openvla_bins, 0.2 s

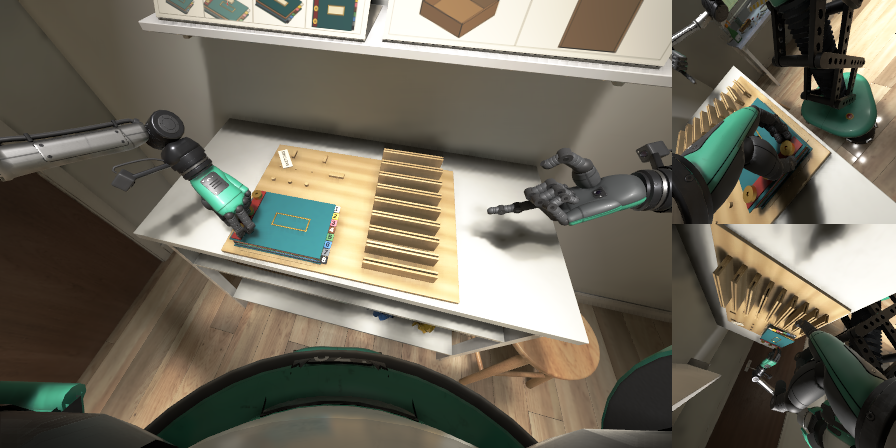R 315 -84 400, -90 -43 -4, -31 58 76, 56, tips 17 21 106, 26 143 97, 6 40 64, -10 38 59, -21 38 54. L -226 5 545, -2 56 83, -84 -46 30, 27, tips 15 -25 124, 24 -67 125, 6 -68 125, -10 -43 56, -22 -42 51. Base. Head 1 52. Camera 525, 0 -55 -83

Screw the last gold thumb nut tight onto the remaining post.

128 128 128 128 128 128 147 128 128 128 128 128 128 128 128 128 128 128 128 128 128 128 129 128 128 129 91 71 74 128 128 128 128 128 128 128 128 128 128 129 130 128 129 130 128 128 128 128 128
